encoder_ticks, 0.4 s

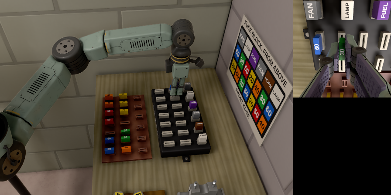R joints -64 104 85 68 78 100 -6, 767 293 95, 0 0 -100, 1 -100 0, 8. Torso joints 584. Base. Camera 587 -424 823, 7 68 -73, 100 -9 1
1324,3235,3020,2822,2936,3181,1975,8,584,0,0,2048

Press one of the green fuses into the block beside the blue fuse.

1319,3215,3033,2839,2948,3159,1969,0,584,0,0,2048
